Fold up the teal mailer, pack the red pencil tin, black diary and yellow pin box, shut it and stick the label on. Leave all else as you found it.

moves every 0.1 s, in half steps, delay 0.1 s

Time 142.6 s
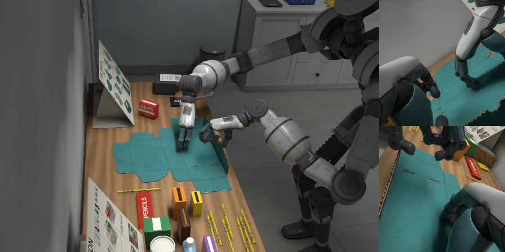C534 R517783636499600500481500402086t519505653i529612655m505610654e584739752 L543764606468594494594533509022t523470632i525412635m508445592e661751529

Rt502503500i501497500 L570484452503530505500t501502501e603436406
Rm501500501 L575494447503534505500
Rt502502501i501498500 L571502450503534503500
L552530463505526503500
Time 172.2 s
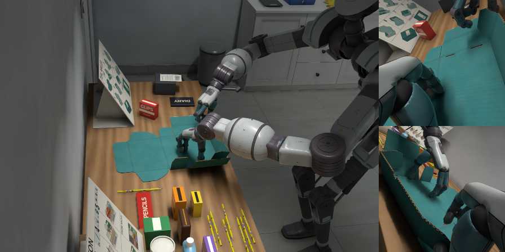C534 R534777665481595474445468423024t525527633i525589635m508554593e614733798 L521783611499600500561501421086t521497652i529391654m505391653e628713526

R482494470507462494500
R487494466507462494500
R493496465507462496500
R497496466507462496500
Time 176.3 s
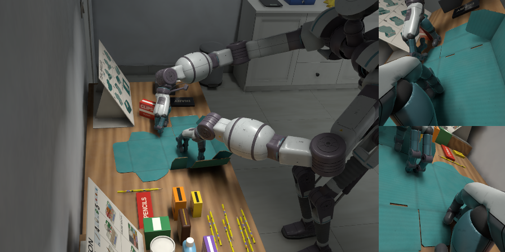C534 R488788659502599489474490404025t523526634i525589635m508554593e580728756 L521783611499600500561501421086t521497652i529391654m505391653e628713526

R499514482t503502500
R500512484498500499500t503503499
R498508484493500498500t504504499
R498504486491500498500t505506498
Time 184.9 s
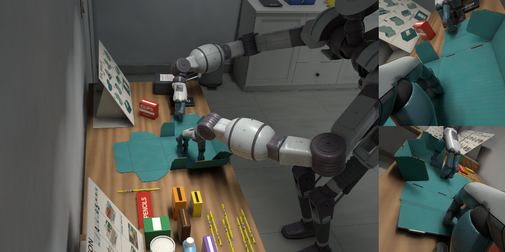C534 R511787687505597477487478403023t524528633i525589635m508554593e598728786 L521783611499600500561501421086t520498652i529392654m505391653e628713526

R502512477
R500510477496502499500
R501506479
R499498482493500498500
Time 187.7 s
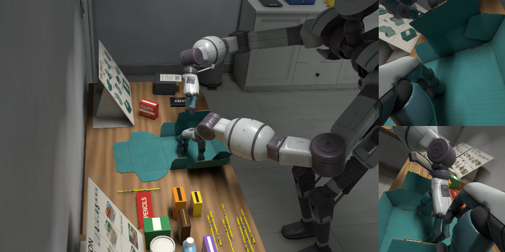C534 R520750643504597476486477404023t523528633i525589635m508554593e582719771 L522783611499600500561501421086t520497652i529392654m505390654e628712526

R464496520513506511500e493476504 L502482499
R482506509510504508500 L500480500t500499500i501499500m500499500
R495502503
L502500501
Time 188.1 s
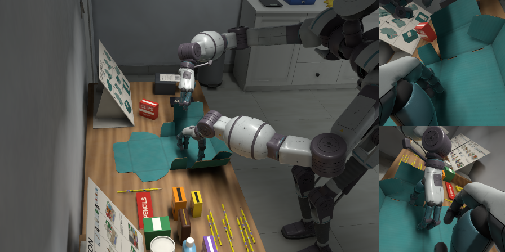C534 R514748648497598483484483403023t524528633i525589635m508554593e581714773 L522780611500600500561500421084t521494653i530390654m505389654e628711525

hold
hold
hold
R502502501
R506500500
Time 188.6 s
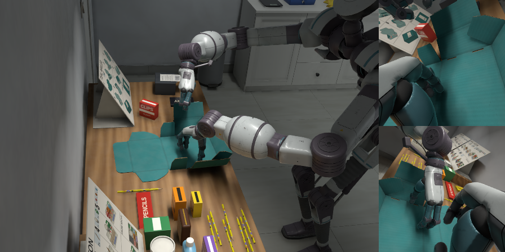C534 R514748648497598483484483403023t524528633i525589635m508554593e581714773 L522780611500600500561500421085t521494653i530390654m505389654e628711525

R506500500 L500502500
R504502501
hold
hold
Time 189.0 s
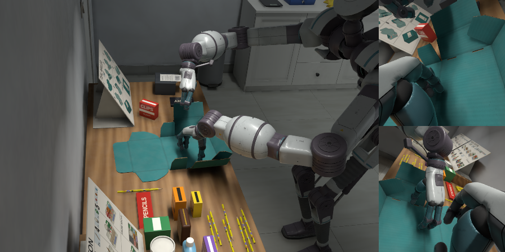C534 R515748648497598483484483403023t524528633i525589635m508554593e582714774 L522780611500600500561500421085t521494653i530390654m505389654e628711525

hold
Rt500499501i500501502m500500501
Rt500493510i499510512m499501514
Rt501480519i501525519m498514539
Rt501469518i502532515m498550556
Rt498468508i505525505m498566545
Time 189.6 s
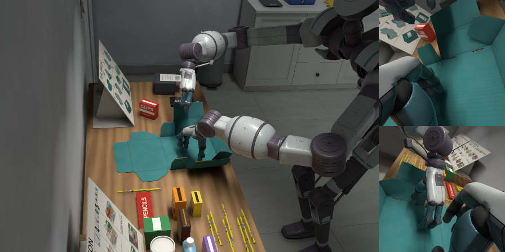C534 R515748648497598483484483403038t525520644i524601649m508555610e582714774 L522780611500600500561500421085t521494653i530390654m505389654e628711525

Ri505512500m499553520
Rt497491499i503507499m500528502
Rt498495499m500515499
hold
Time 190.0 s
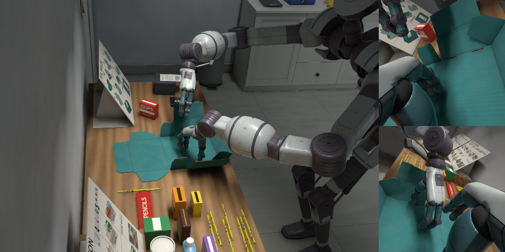C534 R515748648497598483484483403116t522488652i530628654m505621654e582714774 L522780611500600500561500421085t521494653i530390654m505389654e628711525

Rt500505501i500498500m500496500 L501498498t500497500i500503500m500502500
Rt500510501i500495500m500488500 L501478496t500493500i500506500m500505500
Rt500511501i500493500m500487500 L500452494t500490500i500509500m500509500
Rt500510500i500494499m500490500 L502432493t500489500i500511500m500511500e502464485
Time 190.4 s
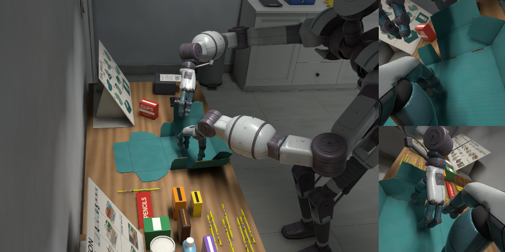C534 R515748648497598483484483403106t522494653i529621656m506620654e582714774 L522777610500600500561501421076t521490653i530394654m505392654e629709523

Rt500505500 L503424489t500489500i500511500m500511500e502458485
Rt500505500i501495499m500495500 L498422484501506498500t500490500i500511500m500511500e499462490
R503500497502500499500t500505500 L489430474501512498500t500491500i500511500m500511500
R522504482508502498500i500496500 L475460461501520496500t500492500i500505500m500510500
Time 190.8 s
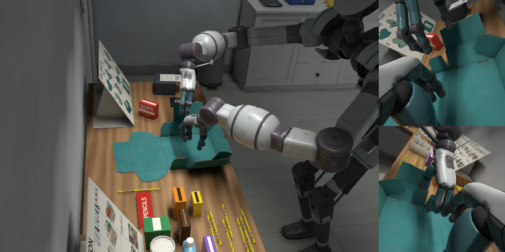C534 R515748648497598483484482403092t522501653i530615655m506612654e582713774 L522762608500600501559501420053t521478653i530406654m506405654e629702521

R542506464516502498500i500499500m500499500 L464488452502528491500t500499500i500504500m500504500
R557518450522504496500t500507500i500496500m500498500 L459504447504534491500t500498500i500502500m500503500
R559530443522504496500t499500500i500499500m500500501 L458508445504534491500t500498500
R541552452514502498500t500499500i500499500m500501500 L459516449503532489500m500501500
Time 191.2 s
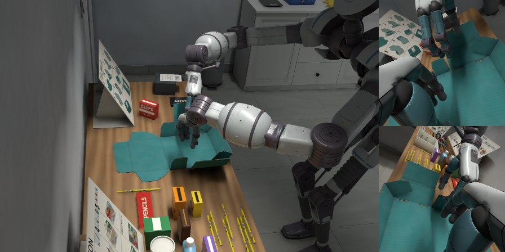C534 R523750642499600493482493402084t522506653i530611655m506610654e579712769 L516757598504600502543500410040t522473653i530413654m506413654e624702526

R518572468t500497500m500501500e497528474 L463526456505528486500t501490499i500506499m500503500
R506580484e505530486 L474544474504518482500t500499500i500501500m500500501
R500574494 L487560489503508481500t500496500i500503500m500501500
R499570498 L493564498501504481500t499503501i500497501m500499500
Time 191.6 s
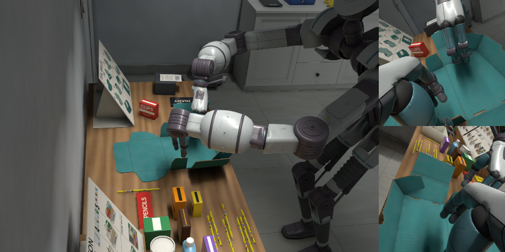C534 R529764634500600500481500402084t521506653i530610655m506611654e577717763 L509762589515599505524501403030t522466653i530417654m506416654e612704539

R502568499500500500500 L498558499501500481500m500499500
R502556499 L498532501
R500548500 L500512500
R502540499
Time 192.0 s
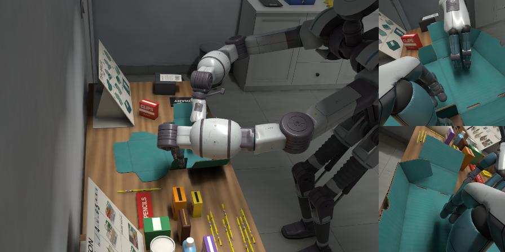C534 R529778634500600500481500402084t521506653i530610655m506611654e580723762 L508773589527596507523501403034t521469653i530415655m506415654e605708550

R502538499
R498536501e504508499
R499546502
R499550504
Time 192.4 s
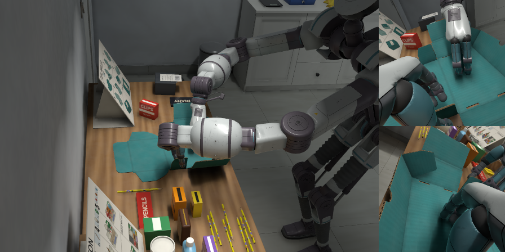C534 R529783633499600499481499402085t522504653i530610655m506609654e580725761 L509772588526596506523500403034t521469654i530414655m506414654e606707550

Ri500501500m500502501
Rt500503501m500503501
hold
Ri500502500
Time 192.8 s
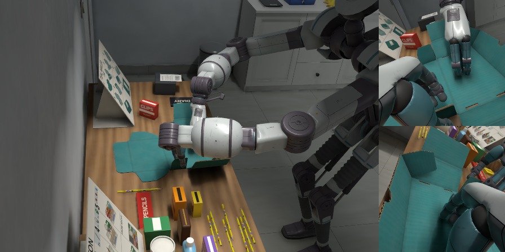C534 R529783633500600500481500402085t522503653i530610654m506609654e580725760 L509773589526596506523500403034t521469654i530414655m506414654e606708550

Rt499504500m500504501
L489504499
L487504497
Rt499505501m500504502
Ri499502500 L491504498
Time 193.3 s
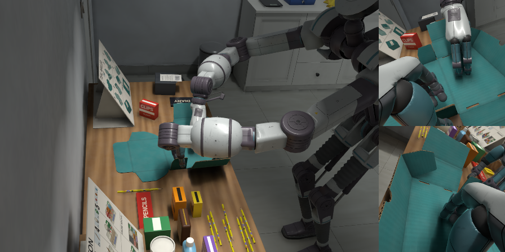C534 R529783633499600500481499402086t522504653i530610654m506610654e580725760 L509772589526596506523500403034t521469654i530414655m506414654e605707551

Rm499505502
Rt499505501
Lt500497500i500502500m500501500
L492506500t500494500i500506500m500505500
